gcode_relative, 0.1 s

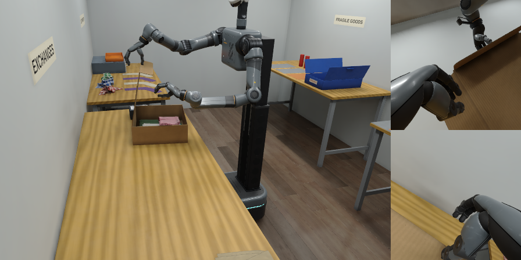R 734 -46 471, 2 1 -100, 99 -14 2, 66, tips 16 3 123, 27 85 125, 6 85 125, -16 86 121. L 633 214 345, 81 -40 -42, -38 18 -91, 14, tips 17 -32 123, 25 -62 125, 6 -62 125, -14 -63 121. Base. Camera 899 1868 860, -26 -87 -41, -96 28 1

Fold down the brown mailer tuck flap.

T1 G91 G1 X-0.4 Y-0.3 Z-3.5 A0.0 B0.0 C0.0 S40.3
T1 M100 (thumb) -0.1 2.8 0.3
T1 M100 (index) -0.2 -3.3 0.0
T1 M100 (middle) 0.0 -3.7 0.0
T1 M100 (ring) 0.2 -3.7 0.0
T2 G91 G1 X0.0 Y0.0 Z0.0 A0.0 B0.0 C0.0 S13.4
